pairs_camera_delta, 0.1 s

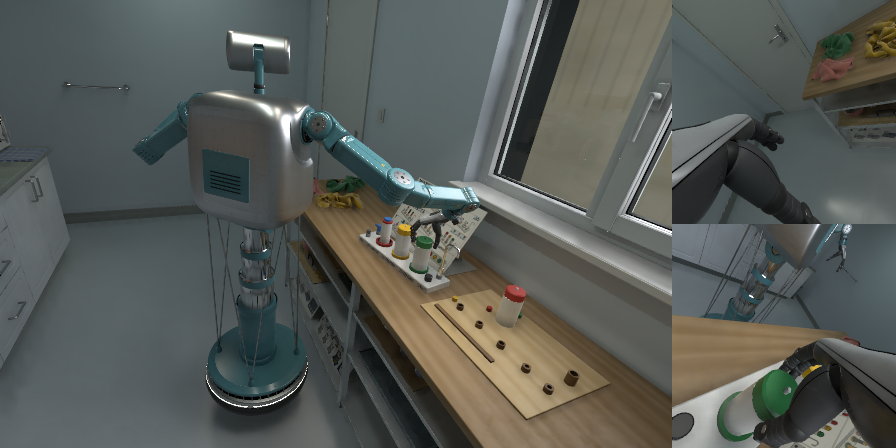R 332 67 1300, -9 90 43, -83 -30 46, 67, tips 16 6 125, 24 88 125, 7 88 125. L -618 -364 1707, -8 90 43, -38 37 -85, 96, tips 15 12 123, 21 -106 124, 4 -106 125. Base. Camera 741, 8 -90 -43

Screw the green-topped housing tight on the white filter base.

R: position x=+0 y=+0 z=-2 rotation rx=+2.1 ry=-22.9 rz=-11.0 grip=+1 thumb thumb_x=+0 thumb_y=+0 thumb_z=+0 index index_x=+0 index_y=+0 index_z=+0 | L: position x=+0 y=+0 z=+0
